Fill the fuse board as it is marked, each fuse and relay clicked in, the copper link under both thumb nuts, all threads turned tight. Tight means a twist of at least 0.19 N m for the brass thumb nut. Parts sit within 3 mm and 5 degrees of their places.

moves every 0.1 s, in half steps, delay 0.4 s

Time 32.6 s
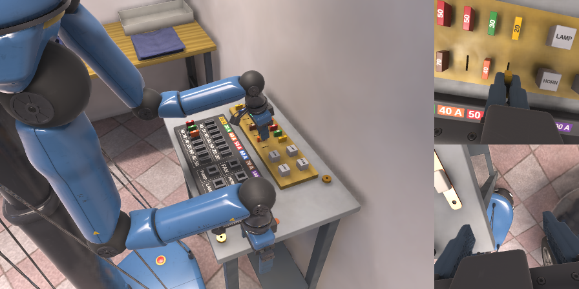C543 R513688349500600500535500406094e434644340 L528683454520598508534500406008e437638444

L399502506
L401502505
L403502507
L407502506
L413504505
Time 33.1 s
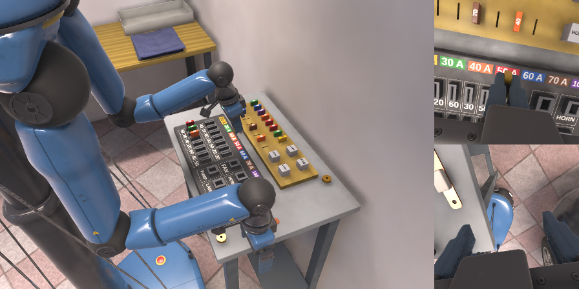C543 R512688349500600500535500406094e434644340 L504677456520598508534500406008e416643443

L428514506
L448524504
L472526501
L488524500
L496516501
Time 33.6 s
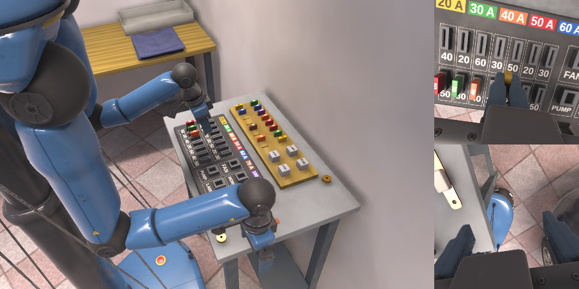C543 R512688349500600500535500406094e434644340 L480677457520598507534500406008e391644439

hold
hold
hold
L500504500
L500512500
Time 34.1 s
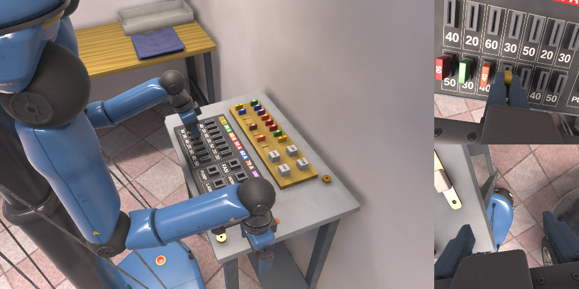C543 R512688349500600500535500406094e434644340 L470684458519598508534501406008e382642437

L500518500
L500518500
L500516500
L500518500498500500500
L500520500
L500520500
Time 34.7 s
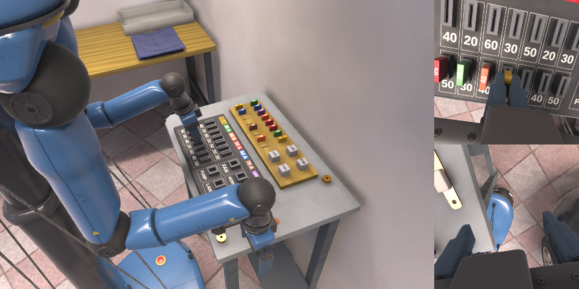C543 R512688349500600500535500406094e434644340 L470686458519598508534501406008e381642437

L500524500
L500528500
L500532500
L500536500
hold
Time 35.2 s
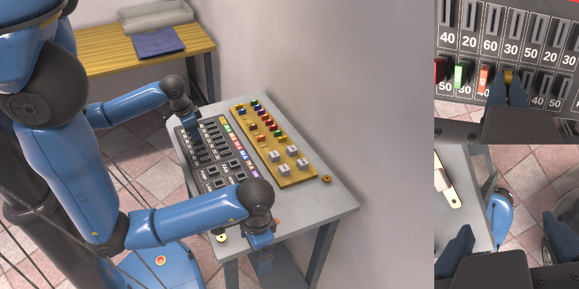C543 R512688349500600500535500406094e434644340 L470687458520598508534500406008e381642437

hold
hold
L500514500
L500504500498500502510
L500502500
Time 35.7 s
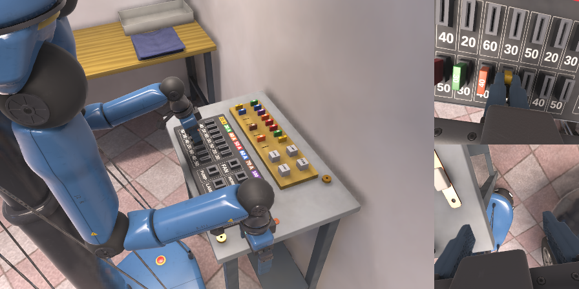C543 R512688349500600500535500406094e434644340 L470689458521597508534500406008e381642437

L500500500
hold
hold
hold
hold
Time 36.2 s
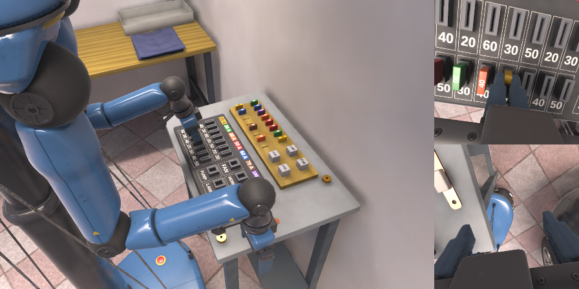C543 R513688349500600500535500406094e434644340 L470689458520598508534500406008e381642437

hold
L500480500
L505462505
L526466528
L549480552
L564492567
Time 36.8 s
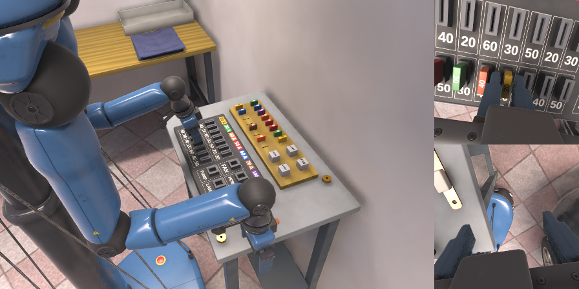C543 R513688349500600500535500406094e434644340 L470689458520598507534500406018e381642437

L570498574
L570500576
L570500574
L570498574
L568498574
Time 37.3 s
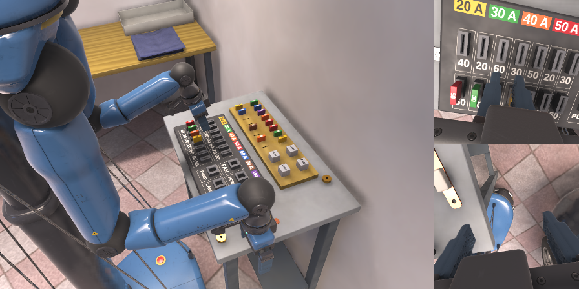C543 R512688349500600500535500406094e434644340 L479682468520598507534500406018e395644439

L565500571
L562504565
L554514555
L539522541
L521526522
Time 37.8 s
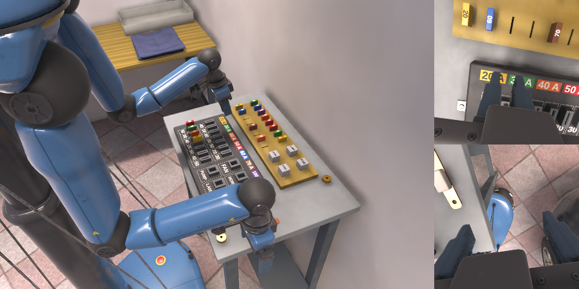C543 R512688349500600500535500406094e434644340 L499682489520598507534500406018e418643450

L508526509
L502516502
L500504500
hold
hold
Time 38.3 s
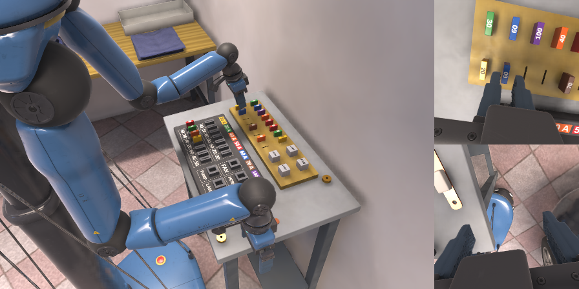C543 R513688349500600500535500406094e434644340 L512687502519598507534500406018e432638458

L502512500
L502522500
L500524500
L500524500
L500518500
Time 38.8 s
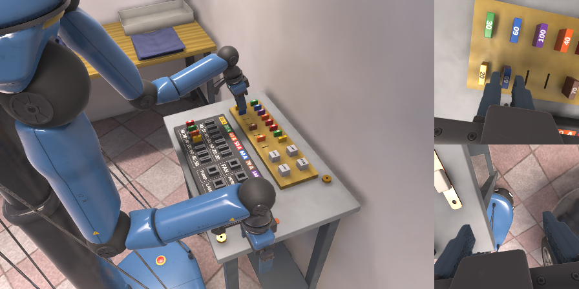C543 R512688349500600500535500406094e434644340 L512689503520598507534500406018e432638458

L500508500
L500502500
hold
L500500500500500500482
hold
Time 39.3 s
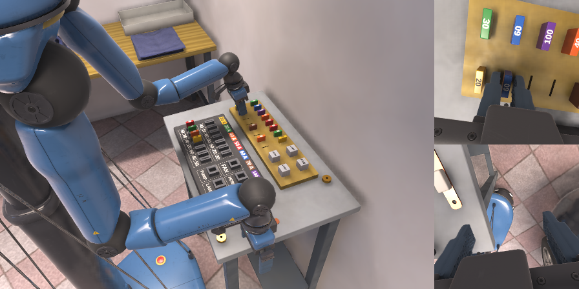C543 R512688349500600500535500406094e434644340 L512695503520598507534500406018e432638458

hold
hold
hold
hold
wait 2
L500478500
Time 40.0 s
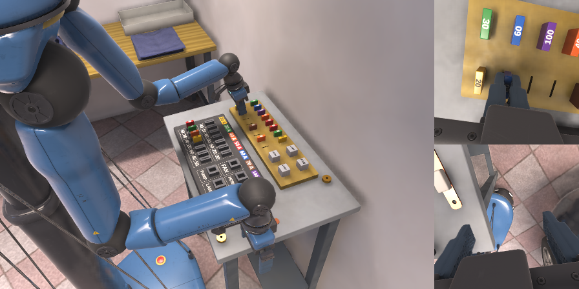C543 R512688349500600500535500406094e434644340 L513695503520598507534500406008e432638458

L498456498
L492436489
L483426477
L467440456
L448464433
L440484422
L437496417
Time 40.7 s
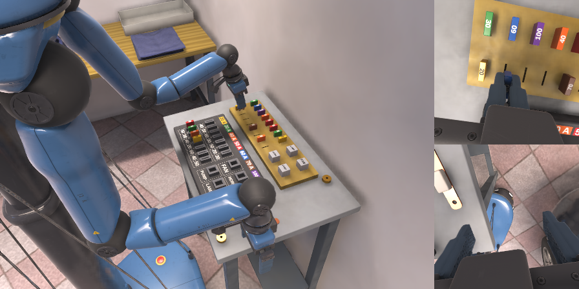C543 R513688349500600500535500406094e434644340 L511684501520598507534500406008e431638458

L435502417
L437502419
L437502419
L437502419
L439502420
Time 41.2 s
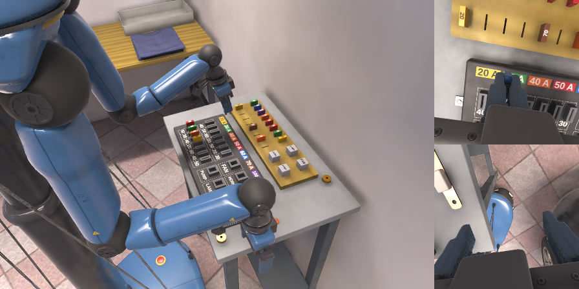C543 R512688349500600500535500406094e434644340 L497677482520598508535500406008e417643448

L445504425
L453512440
L464522454
L480528473
L492526489
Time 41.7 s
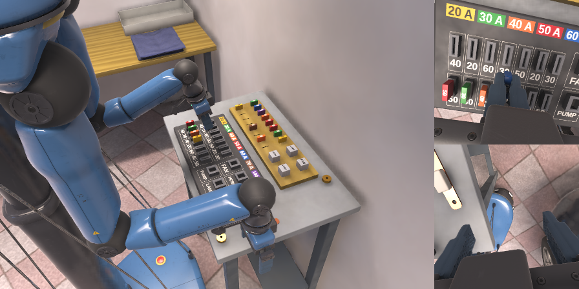C543 R512688349500600500535500406094e434644340 L479677460520598508535500406008e395644440

L497516496
hold
L500500500
hold
L500500500
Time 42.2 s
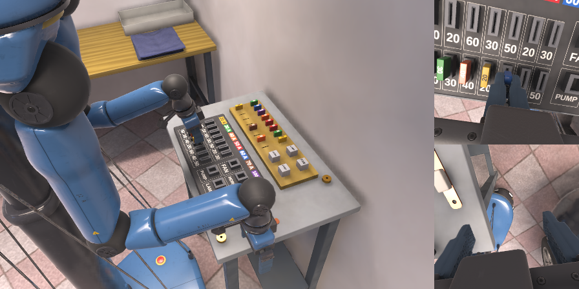C543 R512688349500600500535500406094e434644340 L473683451520598507534500406008e383642440

L500506500
L502510500
L500516500
L500520500
L500516500
L500518500
L500520500
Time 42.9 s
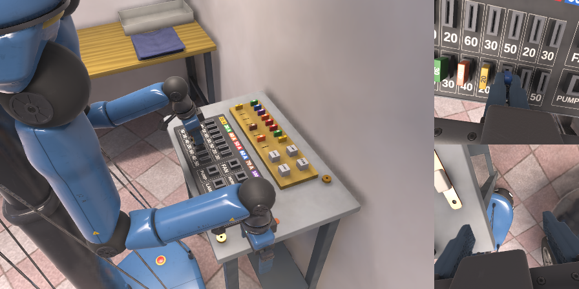C543 R512688349500600500535500406094e434644340 L473685451520598507534500406008e383642440

L500520500
L500524500
L500528500
L500532500
L500536500
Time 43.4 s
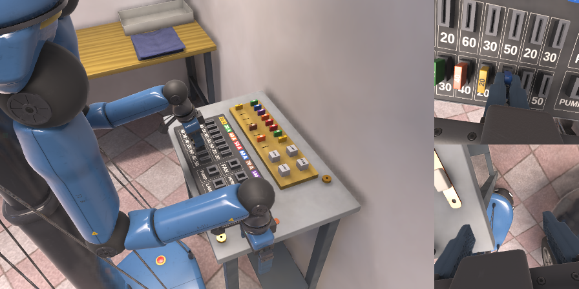C543 R512688349500600500535500406094e434644340 L473687451520598508534500406008e382642440

hold
hold
hold
hold
L500514500
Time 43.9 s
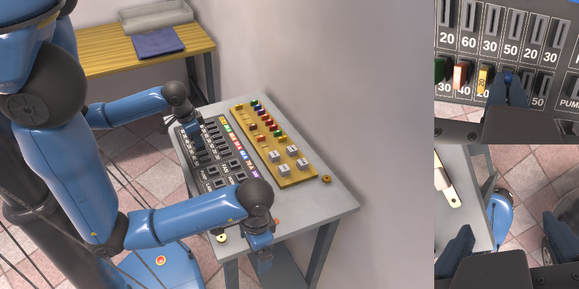C543 R512688349500600500535500406094e434644340 L473688451521597508534500406008e382642440

L500504500498500502510
L500500500
hold
hold
hold
hold
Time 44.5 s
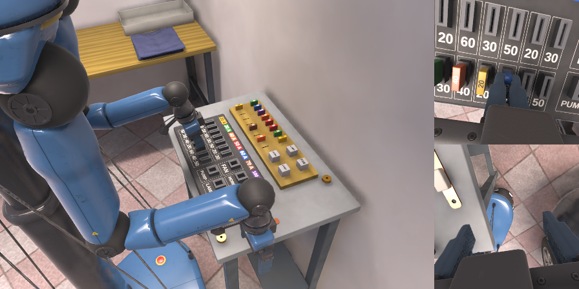C543 R512688349500600500535500406094e434644340 L473689451520598508534500406008e382642440

hold
hold
hold
L502480500
L511460502
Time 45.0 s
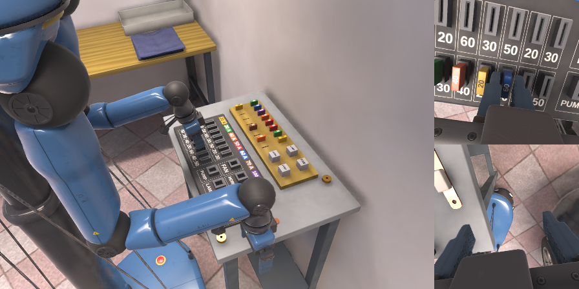C543 R512688349500600500535500406094e434644340 L473689451520598507534500406018e382642440

L545466510
L579482517
L600492521
L608498521
L608500521
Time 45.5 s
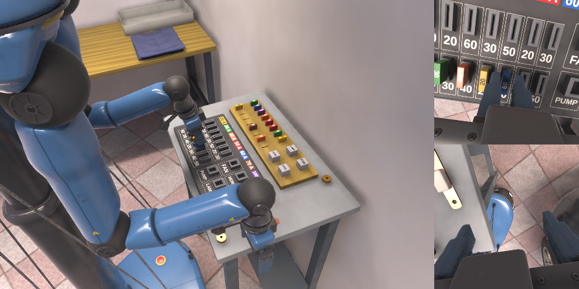C543 R512688349500600500535500406094e434644340 L475683452520598507534500406018e384643440

L606498522
L602498521
L598502519
L583512518
L564522514
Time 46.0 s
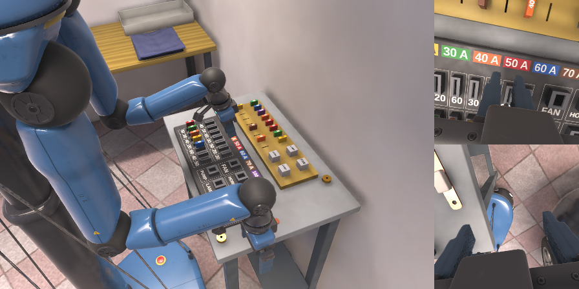C543 R513688349500600500535500406094e434644340 L503682457519598507534500406018e412644443

L538528507
L517528503
L504518501
hold
hold
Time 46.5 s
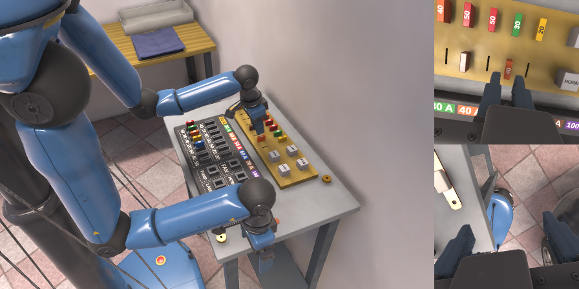C543 R513688349500600500535500406094e434644340 L526685462519598507534500406018e435638446

hold
L500512500
L502524500
L500526500
L500522500
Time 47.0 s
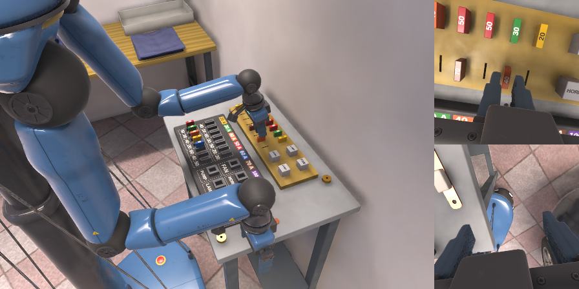C543 R512688349500600500535500406094e434644340 L527689462520598507534500406018e437638446

L498516500
L500510500
hold
hold
L500498500500500500482
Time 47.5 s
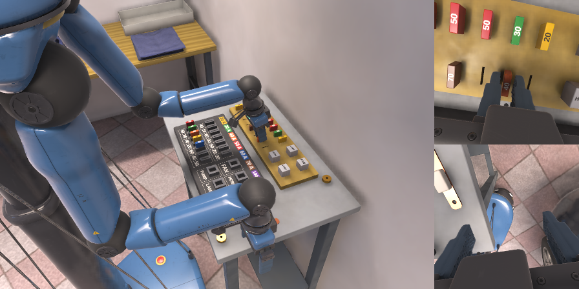C543 R512688349500600500535500406094e434644340 L527694462520598507534500406018e437638446

hold
hold
hold
hold
hold
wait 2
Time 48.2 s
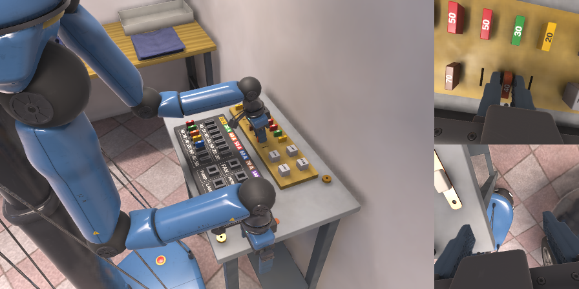C543 R512688349500600500535500406094e434644340 L527695462520598507534500406018e437638446

L500480498
L498456498
L487434496
L472424491
L445440480
L419464471
L406484468
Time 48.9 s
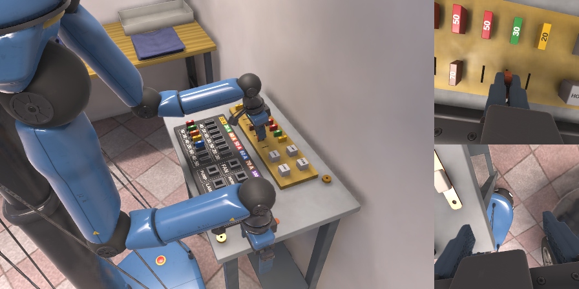C543 R513688349500600500535500406094e434644340 L527690462520598507534500406008e437638446

L402496466
L399502465
L401502464
L406502466
L410504469
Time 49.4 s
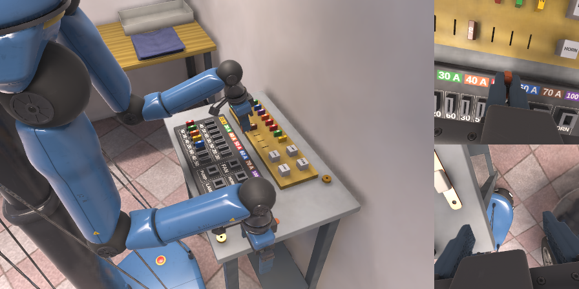C543 R513688349500600500535500406094e434644340 L511677456520598507534500406008e422642444

L424512474
L443522479
L467528488
L487526494
L496516499
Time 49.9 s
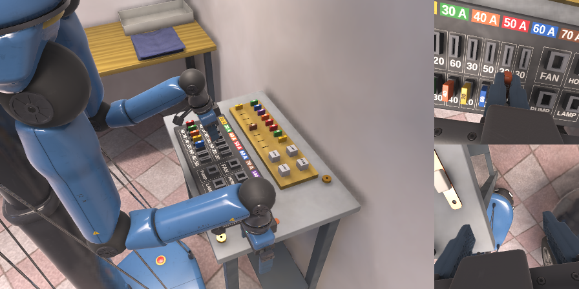C543 R512688349500600500535500406094e434644340 L484677447520598507534500406008e396644441

hold
hold
L500500500
hold
L500506500
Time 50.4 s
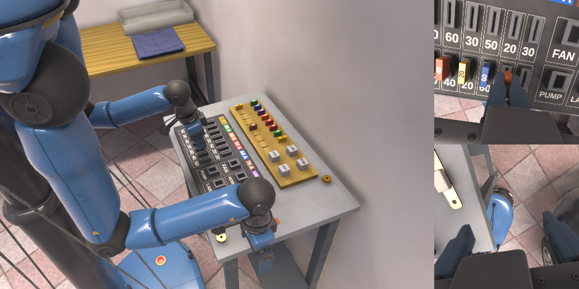C543 R512688349500600500535500406094e434644340 L475683444520598507534500406008e386643442

L500512500
L500516500
L500518500
L500516500
L500516500
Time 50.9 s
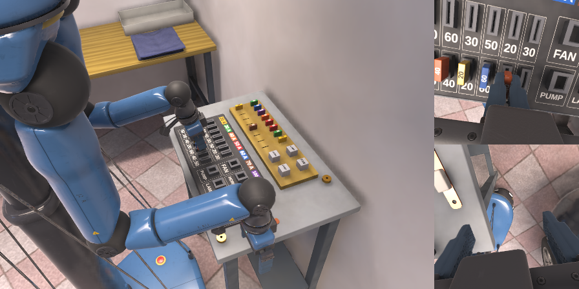C543 R512688349500600500535500406094e434644340 L475685444519598507534500406008e386643442

L500520500
L500520500
L500524500
L500528500
L500532500
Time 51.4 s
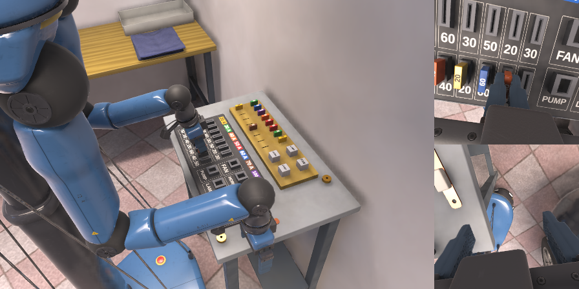C543 R512688349500600500535500406094e434644340 L475687444520598508534500406008e385643442

L500534500
L500534500
hold
L500528500
hold
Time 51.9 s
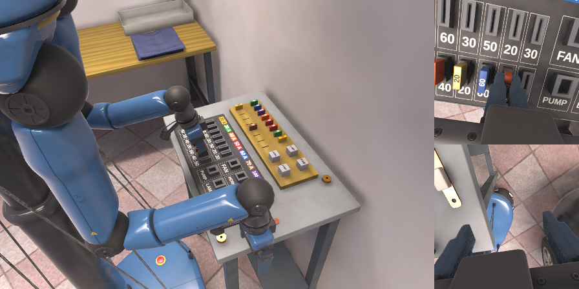C543 R512688349500600500535500406094e434644340 L475688444521597508534500406008e385643442

L500526500
L500514500
L500504500498500502510
L500502500
L500500500498500502500
hold
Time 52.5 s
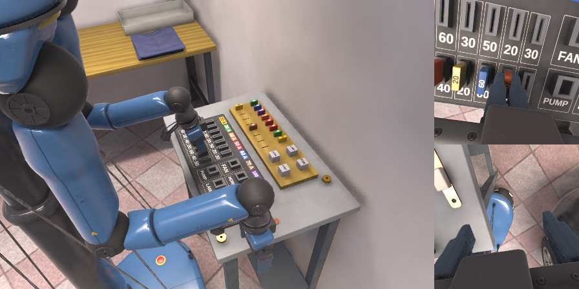C543 R512688349500600500535500406094e434644340 L475688444521597508534500406008e385643442

hold
hold
hold
hold
L500482500
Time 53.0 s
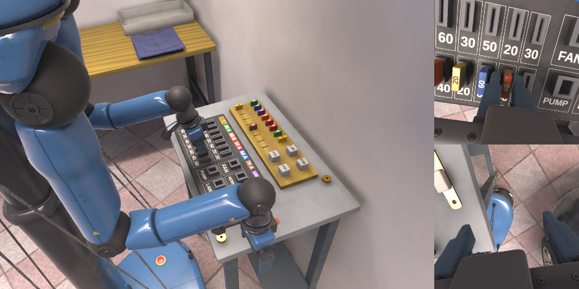C543 R512688349500600500535500406094e434644340 L475689444519598507534500406018e385643442

L507464503
L536466517
L565480532
L583492541
L590498545
L590500545
L589500546
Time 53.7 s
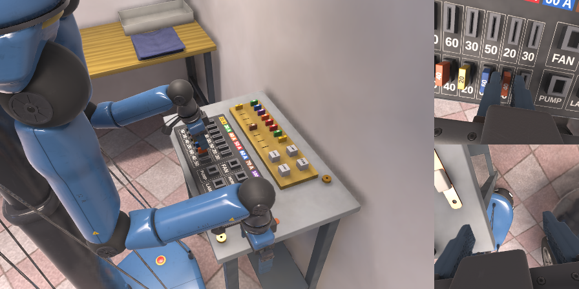C543 R512688349500600500535500406094e434644340 L479683446520598507534500406018e389644442

L589498546
L589498546
L590498545
L590500543
L586502542
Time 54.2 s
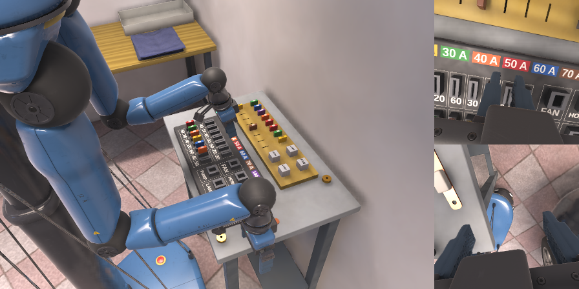C543 R513688349500600500535500406094e434644340 L503682458519598507534500406018e415644443

L579504539
L565512532
L550522525
L527528515
L511526504
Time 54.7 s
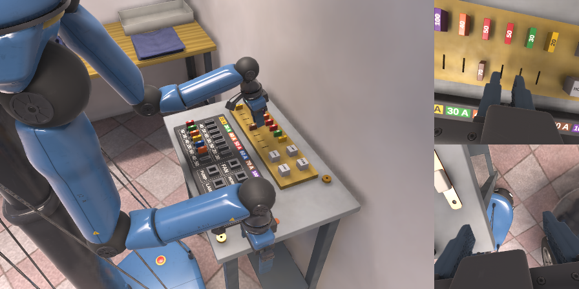C543 R513688349500600500535500406094e434644340 L526682469519598507534500406018e439636449

L502516500
hold
hold
hold
L502512500
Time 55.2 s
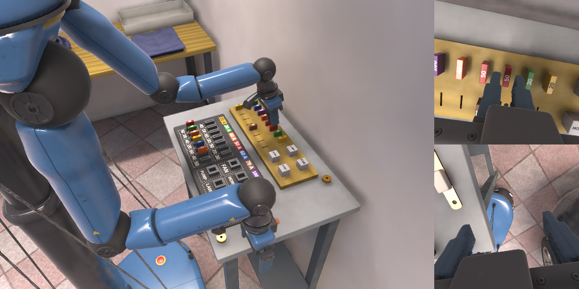C543 R513688349500600500535500406094e434644340 L540688476519598507534500406018e451630453

L504522499
L502526500
L500524500
L500516500
L500508500
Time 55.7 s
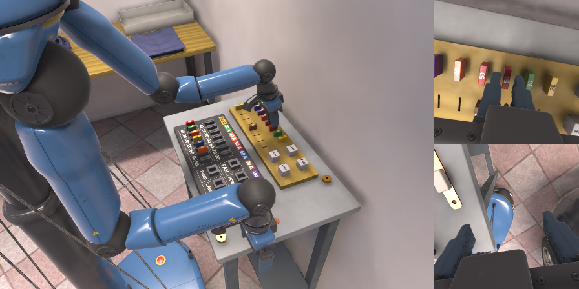C543 R512688349500600500535500406094e434644340 L540689476519598507534500406018e451630453

hold
hold
L500498500500500500482
hold
hold
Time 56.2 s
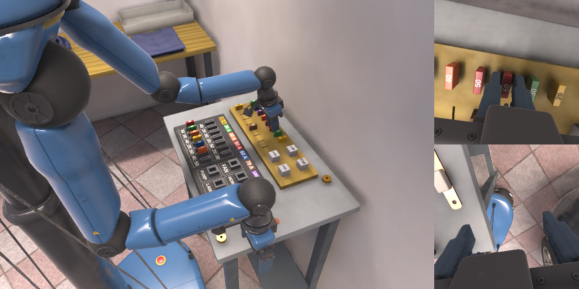C543 R513688349500600500535500406094e434644340 L540695476519598507534500406018e452629453

hold
L498500500
hold
hold
hold
L500480500
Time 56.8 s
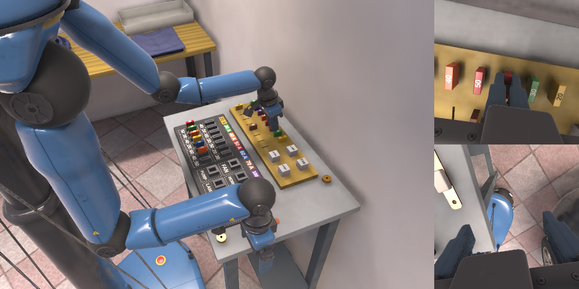C543 R512688349500600500535500406094e434644340 L540695476519598507534500406008e452629453

L500458498
L491438494
L477428486
L456440472
L432460456
L419480449
